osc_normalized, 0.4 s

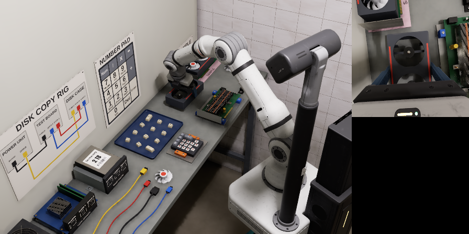R 689 -44 47, 10 -32 -94, -95 -31 1, 97. Base. Camera -601 993 1328, 60 -46 -66, -63 -77 -4

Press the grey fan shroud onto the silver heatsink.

[-0.304, -0.145, 0.302, 0.000, -0.002, 0.022, -0.56, 0.000, 0.000, 0.000]
